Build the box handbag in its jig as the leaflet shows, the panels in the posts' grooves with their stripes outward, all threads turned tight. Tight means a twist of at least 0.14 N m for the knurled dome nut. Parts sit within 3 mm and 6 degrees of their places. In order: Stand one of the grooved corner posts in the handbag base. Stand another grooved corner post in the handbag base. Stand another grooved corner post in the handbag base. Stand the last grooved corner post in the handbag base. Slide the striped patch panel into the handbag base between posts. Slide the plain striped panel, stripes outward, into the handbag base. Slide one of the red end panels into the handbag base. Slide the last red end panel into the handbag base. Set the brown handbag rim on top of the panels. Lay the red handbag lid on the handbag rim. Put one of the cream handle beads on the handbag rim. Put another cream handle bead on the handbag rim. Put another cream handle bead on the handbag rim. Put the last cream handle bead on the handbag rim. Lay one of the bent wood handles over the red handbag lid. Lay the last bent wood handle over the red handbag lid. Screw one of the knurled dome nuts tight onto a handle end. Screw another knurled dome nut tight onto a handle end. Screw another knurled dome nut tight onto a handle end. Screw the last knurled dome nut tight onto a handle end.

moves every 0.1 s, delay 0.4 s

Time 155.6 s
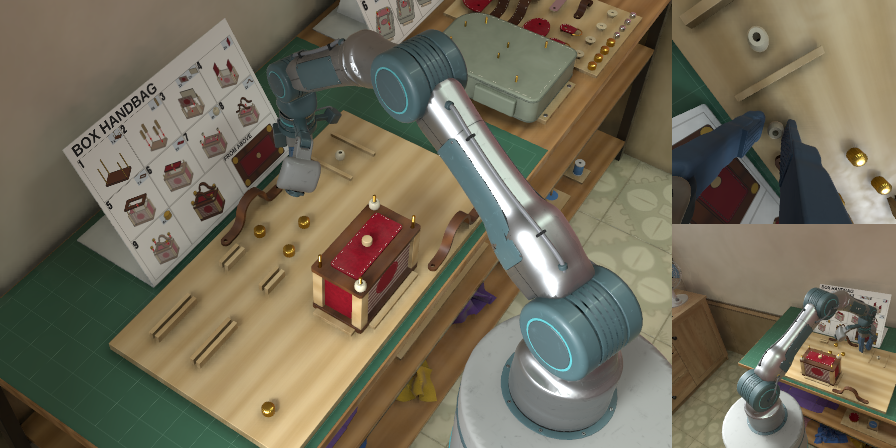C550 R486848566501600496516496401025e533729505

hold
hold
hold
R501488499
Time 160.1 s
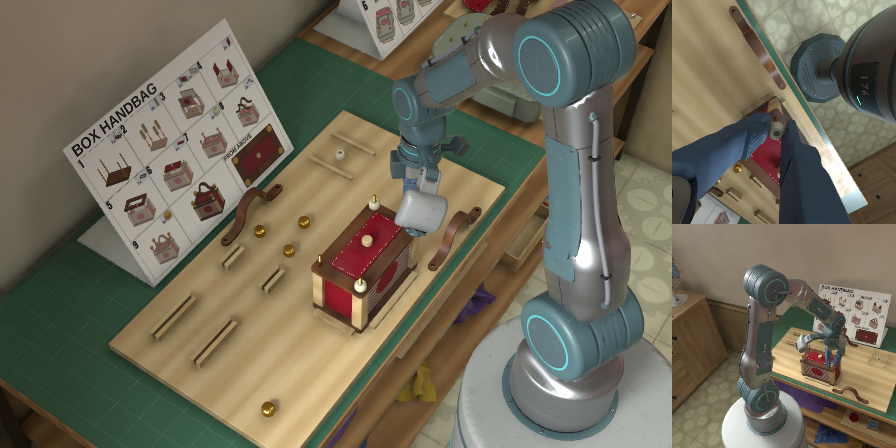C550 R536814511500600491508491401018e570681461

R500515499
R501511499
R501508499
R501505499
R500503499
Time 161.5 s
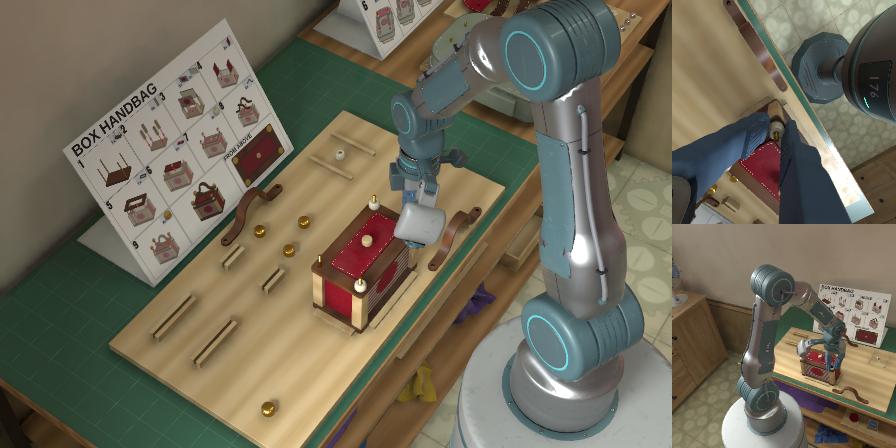C550 R536821511500600492508492401027e567683465

hold
R501494498
R501488497
R501481497
R500478498
R498476503500498500500
R496476510500496500500
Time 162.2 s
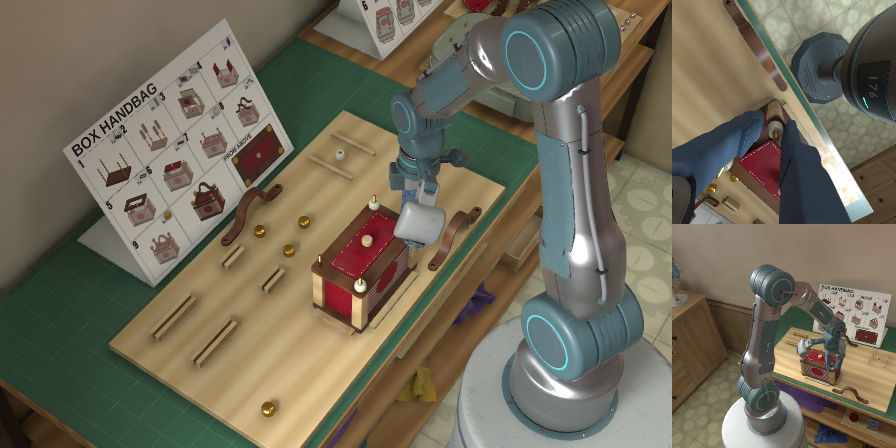C550 R536819511500600491508491401026e568682464

R491481521500495500500
R487488532500494500510
R482498542500491500500
R479505549501489500500
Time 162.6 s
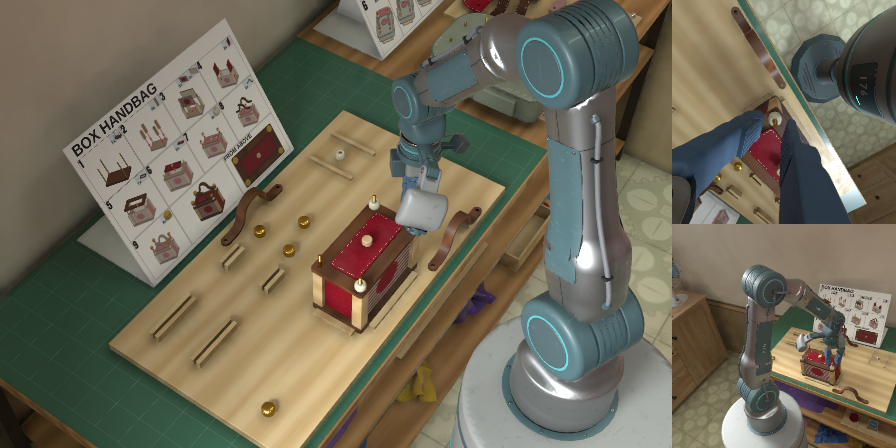C550 R535810512500600492511492401026e571680459

R478511551502488500500
R479514550502487500500
R479517549502486500500
R479520549502486501500
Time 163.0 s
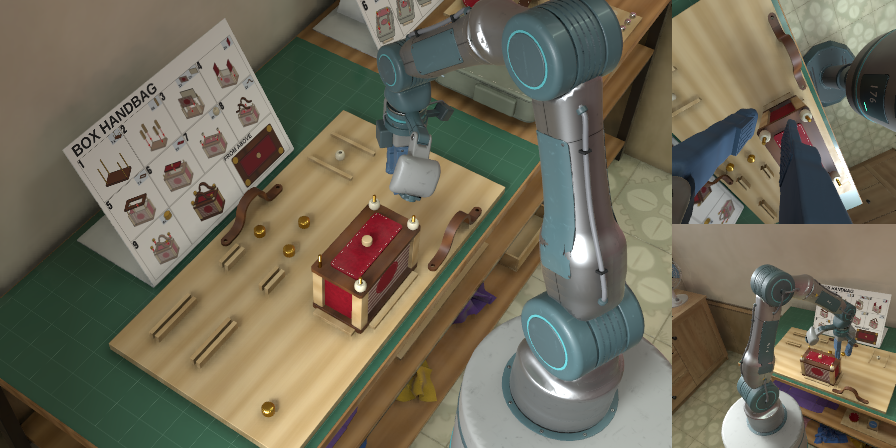C550 R528808528501600491522491403036e566685469

R479523549503486501500
R479524548503487501500
R480526546503487500500
R480529544502488501500
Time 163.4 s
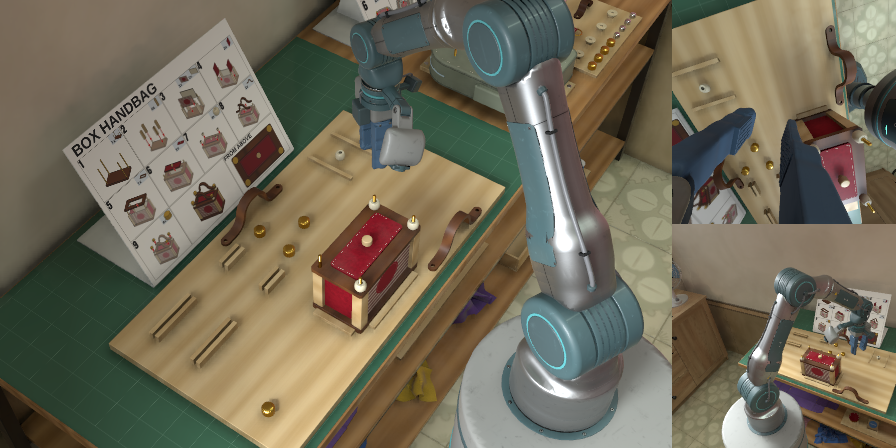C550 R520815549503600493540492409036e557696486

R482531541502490501500
R485531535502492501500
R490526523502494501500
R494520512502496501500
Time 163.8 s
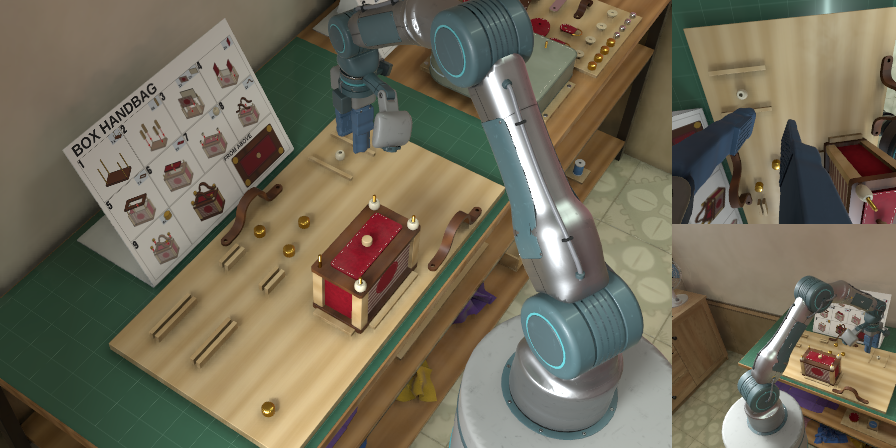C550 R512826568504600495556494417036e550711501

R497511503
R499505500
hold
hold
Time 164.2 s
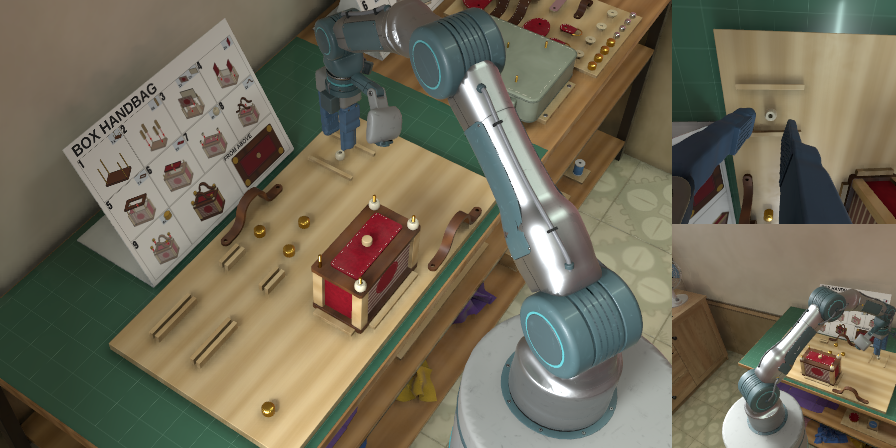C550 R508837579503600496563495422036e545723509

hold
hold
hold
hold
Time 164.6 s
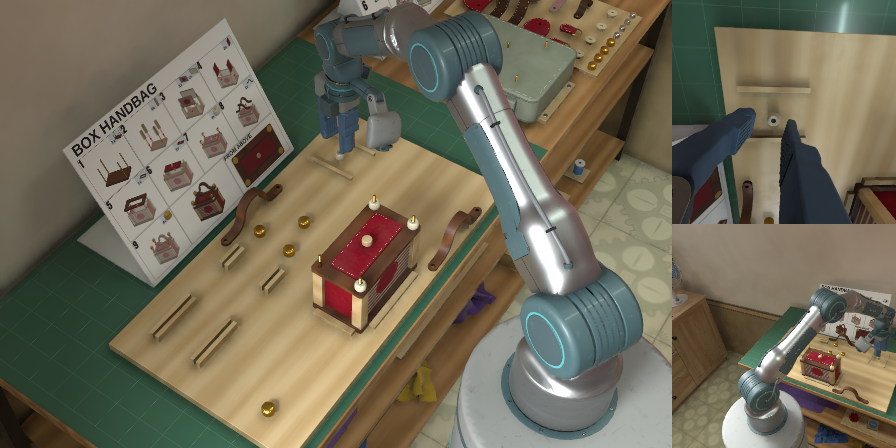C550 R508838579503600497563496423036e545724510

hold
R499498498
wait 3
R500507499500500500489
R499515499
R499520499
R499517499500499500500
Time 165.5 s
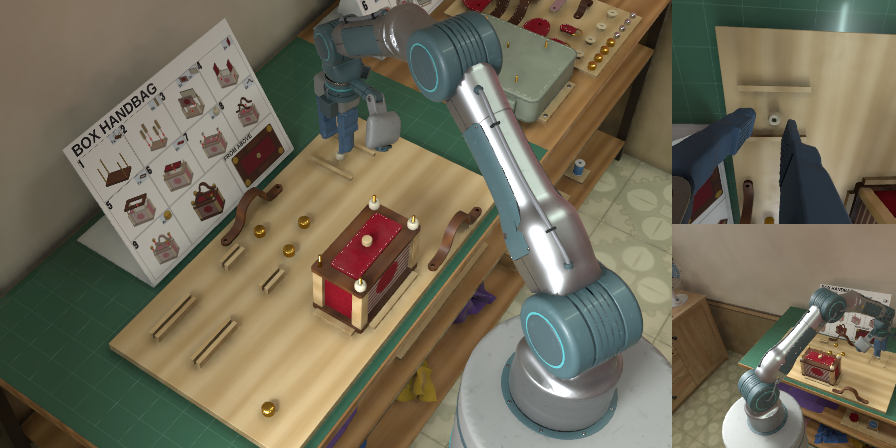C550 R507838579503600497563496423036e545724509

R499512499
R499508500
hold
hold
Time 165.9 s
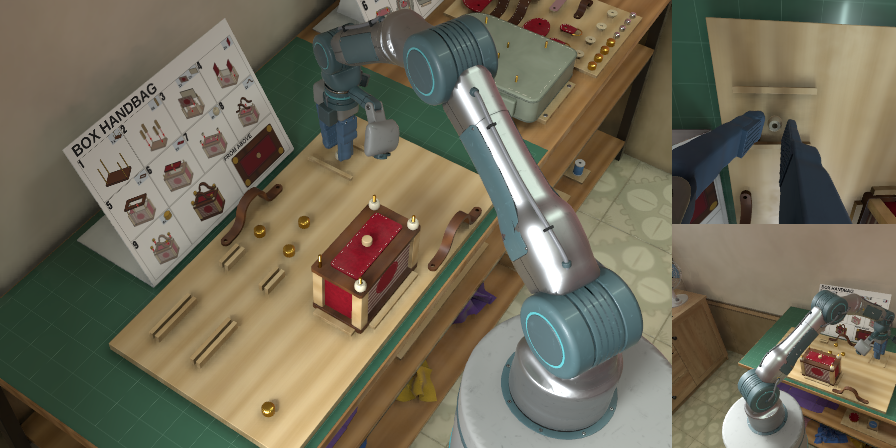C550 R507845579503600497563496423025e544728512

hold
R500499499500500500475
hold
hold
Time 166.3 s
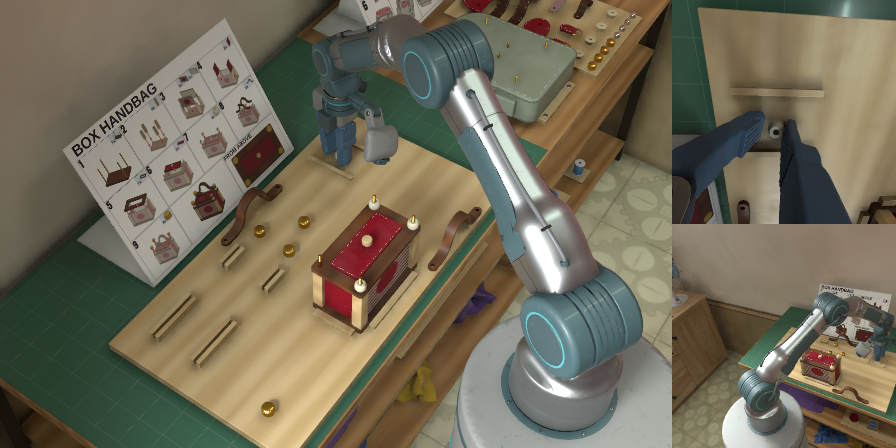C550 R507848580503600497564496423025e543730512

R500498498
hold
hold
R500499499
hold
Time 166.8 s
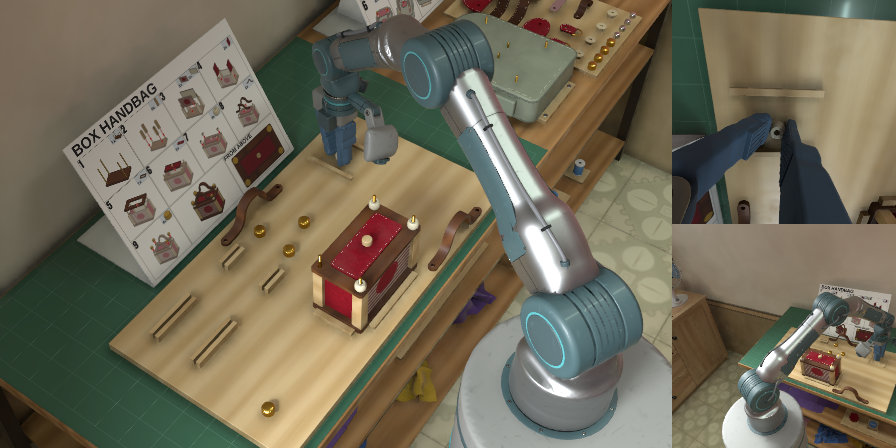C550 R507848580503600497564496423017e543730512

hold
R500489497
R500479493
R498468483
R497465472
R496465462
R496468455500501499500
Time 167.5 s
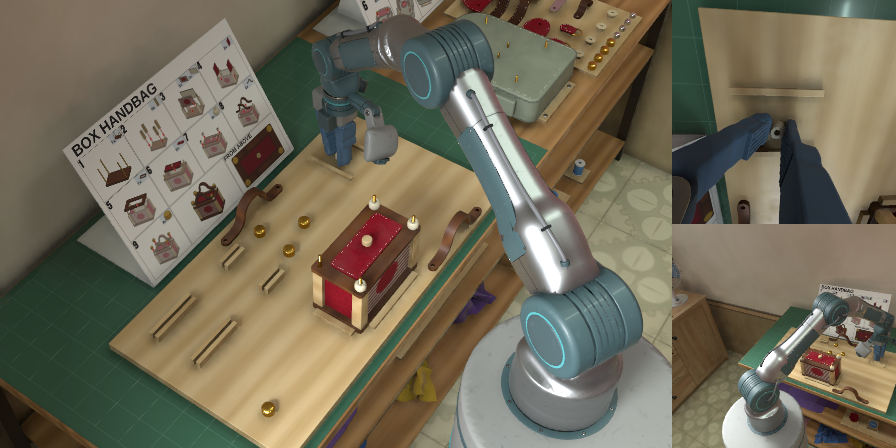C550 R507846579503600497564496423017e544727511

R495472451499507499500
R495474450499513500500
R495478453499517500500
R496481456499519500500
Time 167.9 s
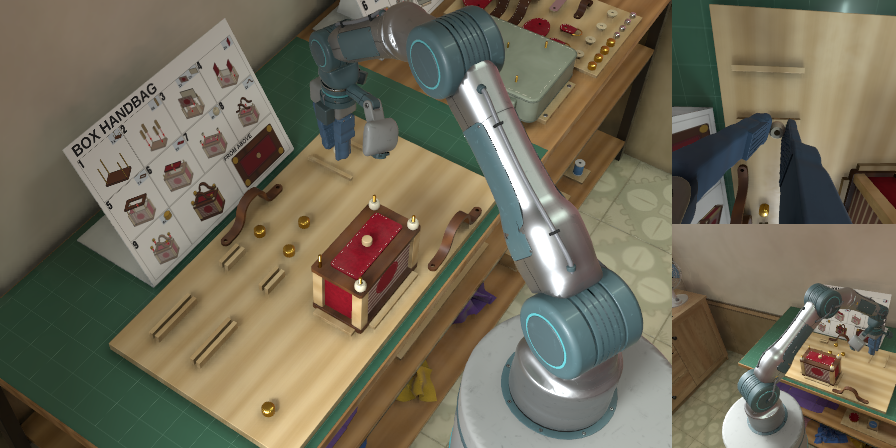C550 R505833568503600498564497423017e545713500

R496484459499520500500
R496485461499520500500
R496486462499519500500
R496487463499519500500
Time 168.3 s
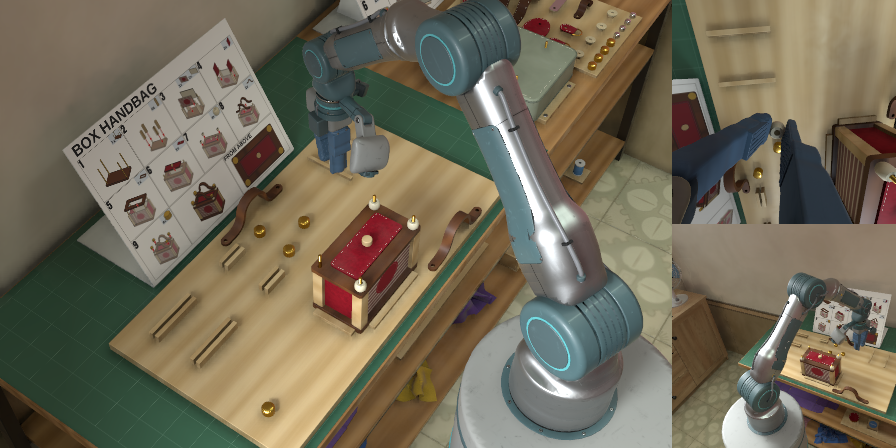C550 R503823549502600498549497413017e547701487

R496487462499519500500
R496487462499519500500
R496487459500519500500
R496486457500519501500
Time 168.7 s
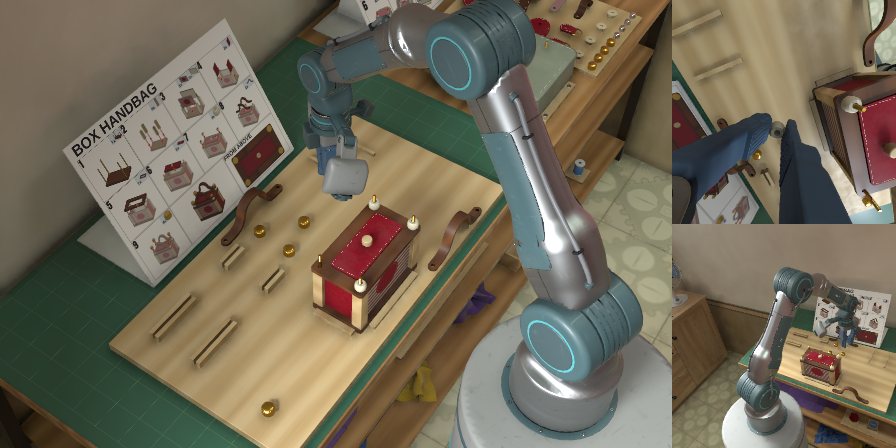C550 R501818534501600496523496403017e549694478

R495485452499518501500
R495485449499515500500
R495486448499509500500
R496488452
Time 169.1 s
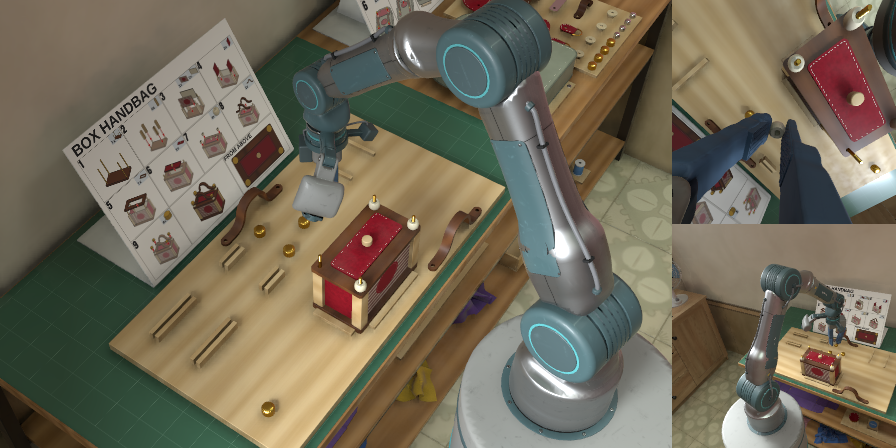C550 R499813518500600497496497400017e552688467

R497492464
R498497477
R499504489
R501508496
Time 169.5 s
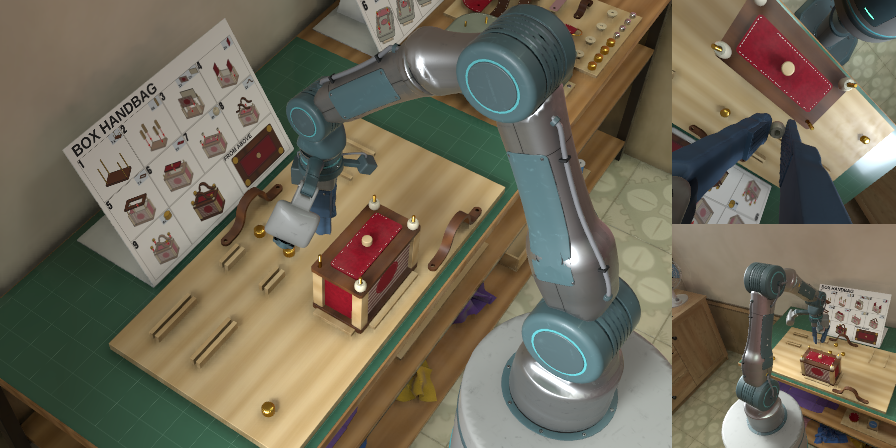C550 R496808498499600497478496402017e557683455

R501509499
R501506500
R501503500
R501501500
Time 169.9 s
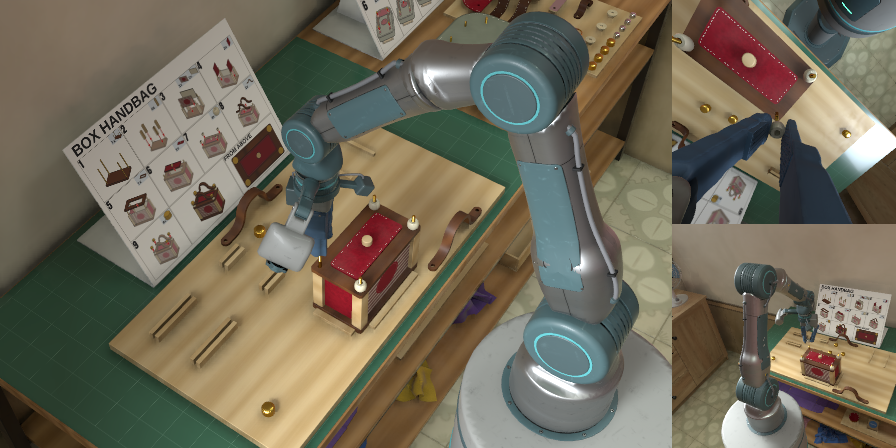C550 R495808490499600496479496402017e557683453

R501500500
hold
hold
hold
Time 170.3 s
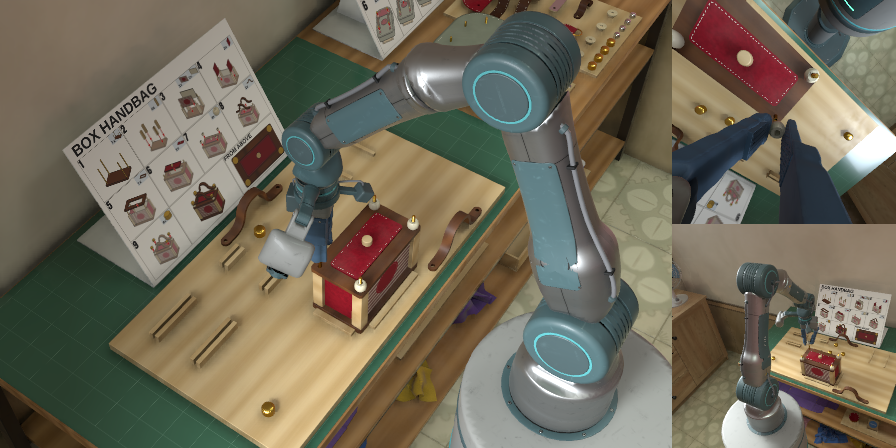C550 R495811490499600496479495402017e555683454

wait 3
R502499500
hold
hold
R501499500
hold
hold
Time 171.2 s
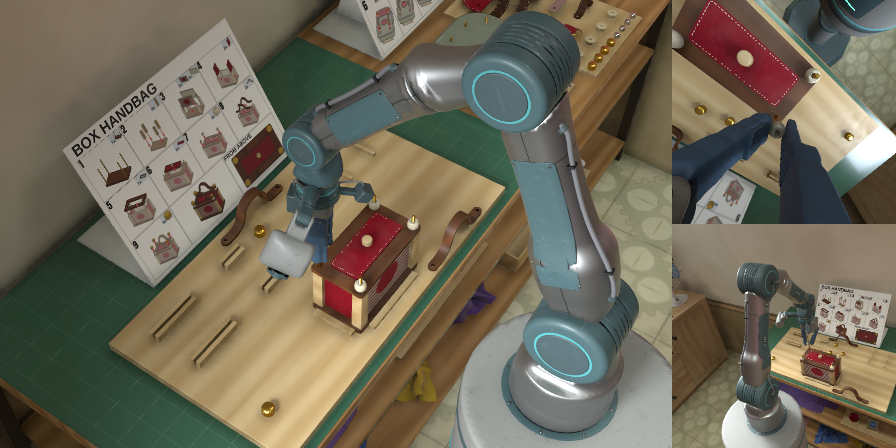C550 R495811490499600496479495402017e555683454

R501501500498500501500
R500503501497500501500
R500504501497500501500
R501503500498500501500
R501503499499500501500
R501503499
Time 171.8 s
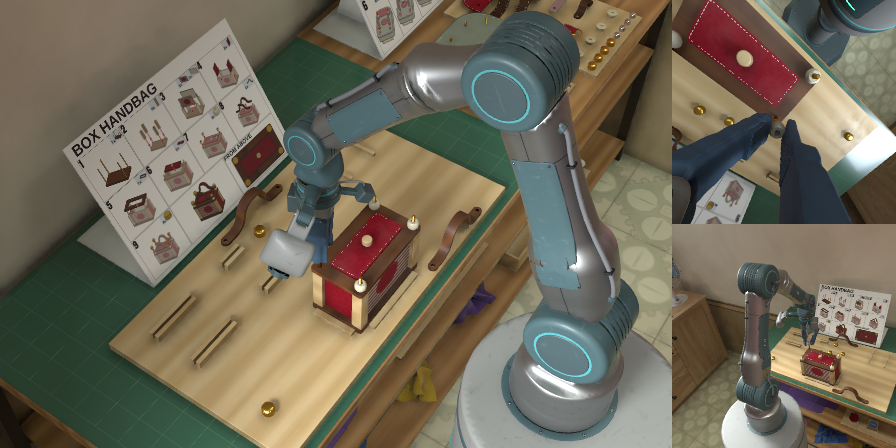C550 R495812491498600493479493402017e555684455

hold
hold
hold
R501505500
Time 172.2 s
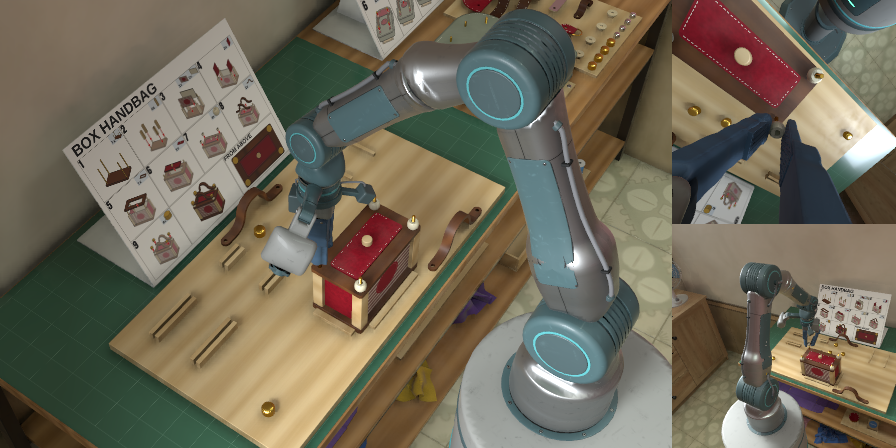C550 R495813491497600491479491403017e554684456

R501512500
R501515500
R501512499
R501508499
R501505499
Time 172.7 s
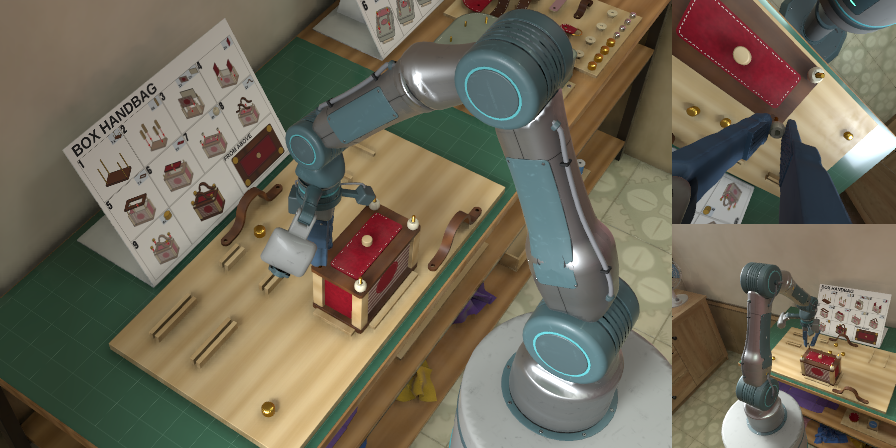C550 R495815491497600491479491403017e552685458

R501502500
hold
R501500500
hold
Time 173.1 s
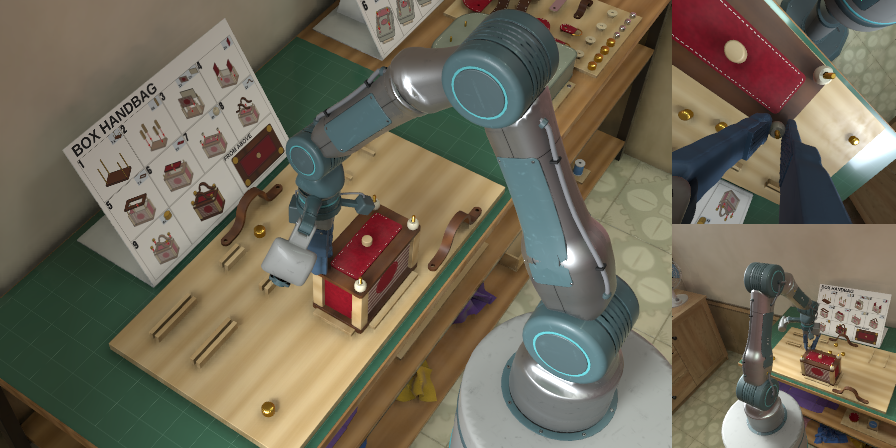C550 R495820491497600491479491403017e550686459

hold
R501500500500500500510
R501500499500500500509
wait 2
R501499500
hold
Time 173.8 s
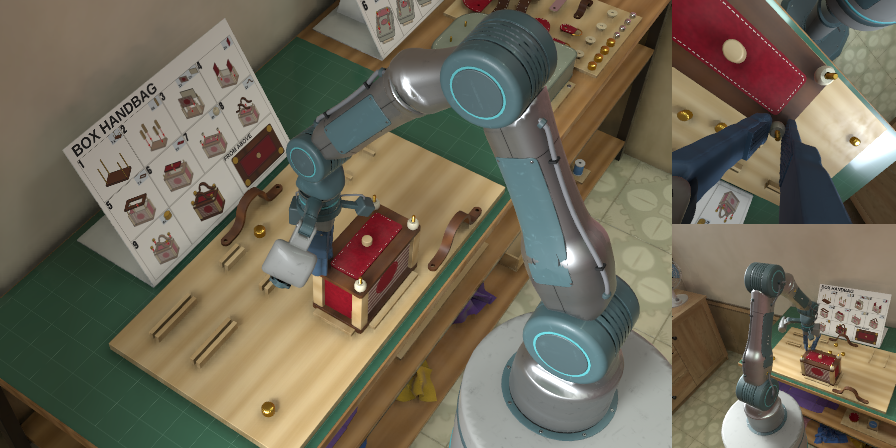C550 R495820491497600492479491403021e550686459

hold
R501494498
R501489497
R501483497
R501479499
R500477500
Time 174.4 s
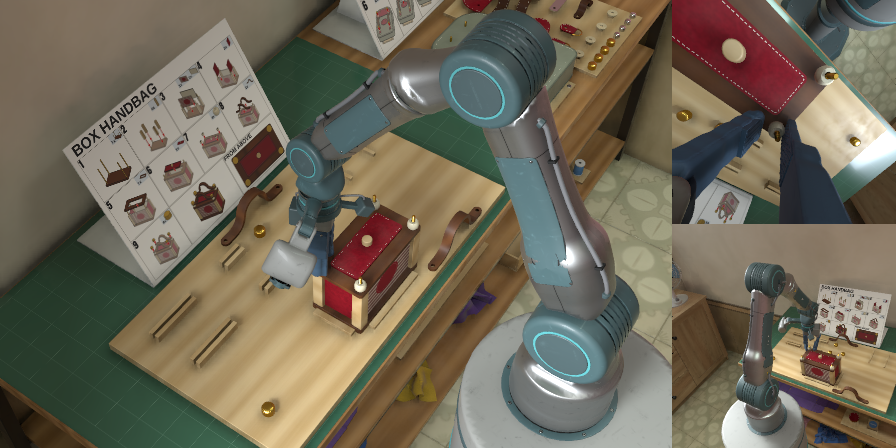C550 R495820491497600491479491403026e550686459

R499478502500498500500
R495484511500495500500
R489492521501490500510
R482501534501483500500
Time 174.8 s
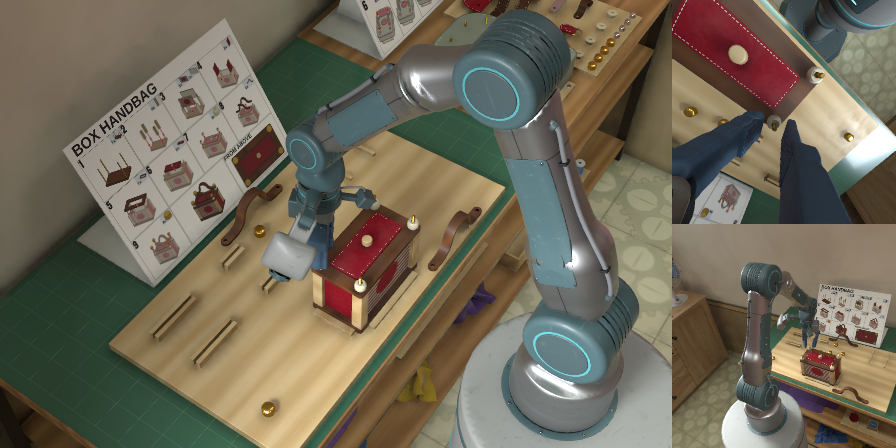C550 R495813490497600492479491403026e555684456

R477506542502476499500
R475510547503470500500
R474512547503467500500
R475513547503466501500
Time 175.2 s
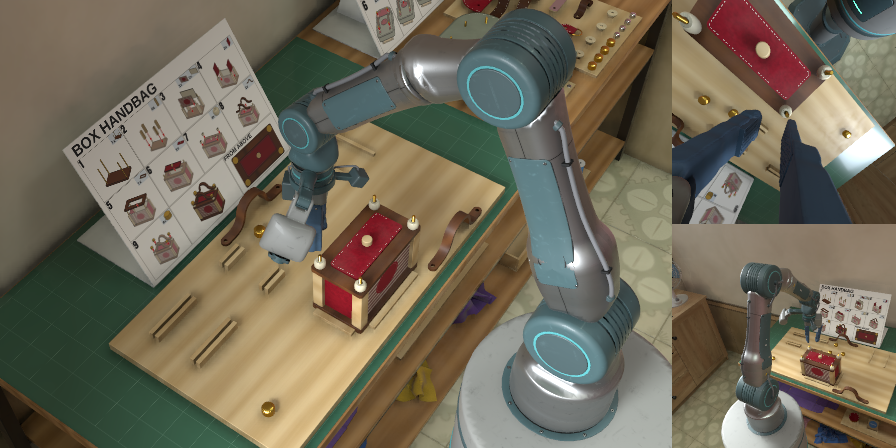C550 R491809498498600492492492401036e552686459

R474514547503466501500
R475516547504467502500
R475517546504468502500
R477518542503472502500
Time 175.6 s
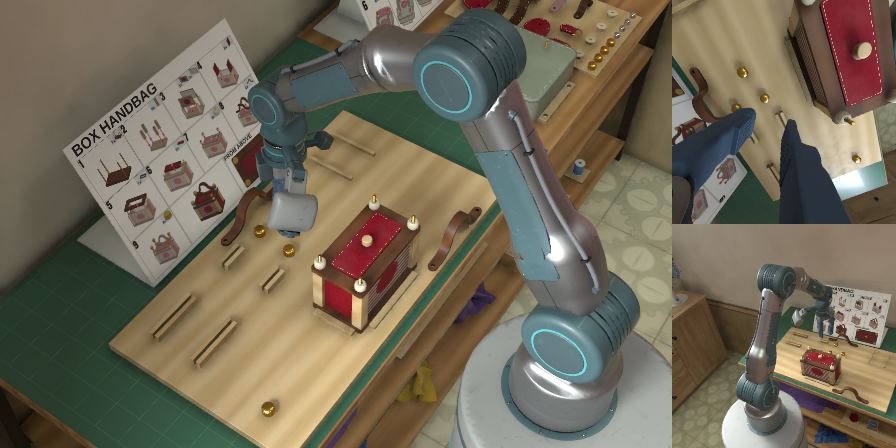C550 R480814517502600495536495407036e540695471

R480518536502478502500
R486517525502485502500
R492513514502491502500
R497507505
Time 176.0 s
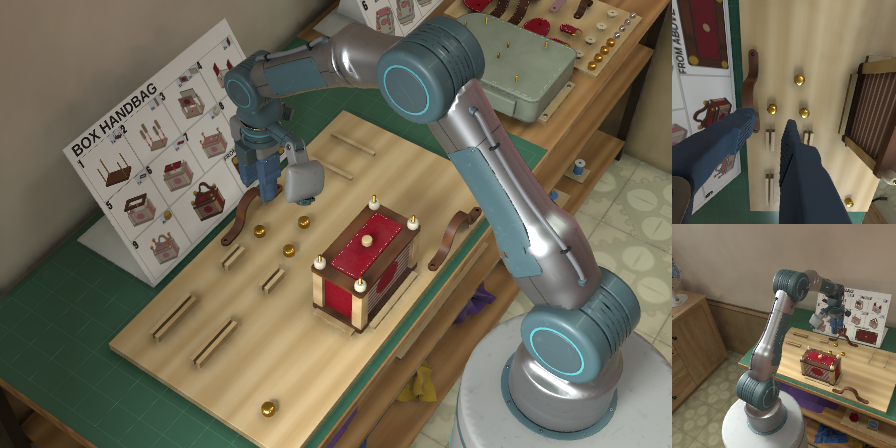C550 R470821535501600499572498431036e531707482

R499503501
hold
hold
R501499500
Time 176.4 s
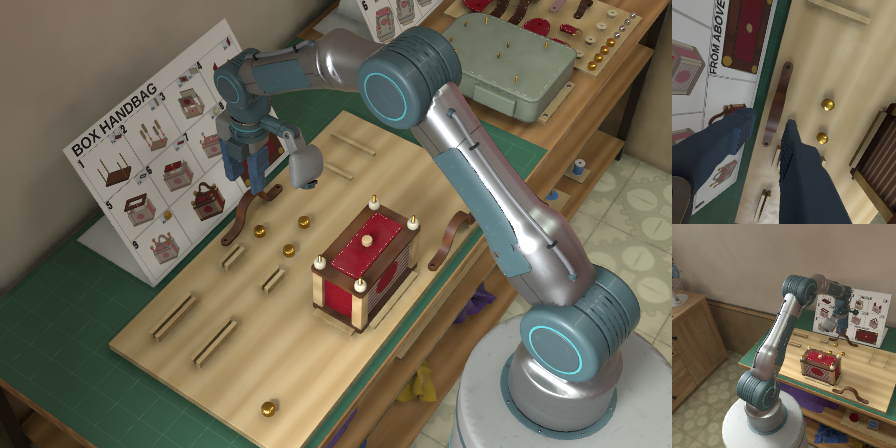C550 R466827543500600500582500443036e528714487

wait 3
R500507499
R500516499
R500522500
R500519500
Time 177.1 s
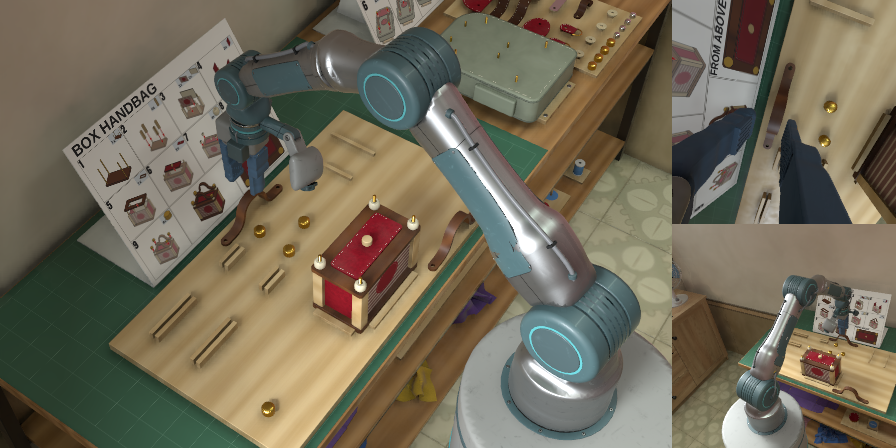C550 R466827543499600501582501442036e528714487

R500514500
R499508500
hold
R500500500
